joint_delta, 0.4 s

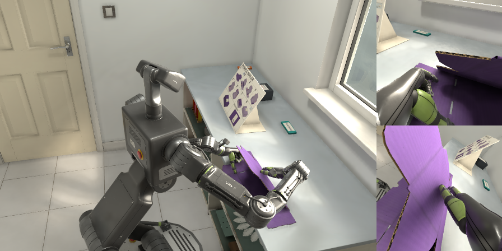R joints 51 63 -54 89 107 -72 -51, 452 -298 826, -12 5 -99, 36 93 1, 29, tips 55 104 75, 27 141 98, 4 153 102, -18 145 97, -40 123 85. L joints 18 9 -48 108 -6 -64 88, 465 -71 775, 22 -65 -73, -95 -32 0, 66, tips 15 10 123, 15 -99 126, 6 -44 74, -10 -40 66, -21 -39 60. Torso joints 353. Base. Camera -444 -1024 1905, 43 70 -56, 86 -52 1

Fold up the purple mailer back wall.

R502417555283625440348501t499500500i500501499m500500500r500499500l500499500 L499500498490506501498485t494494501i497511502m500499501r500500500l500500500
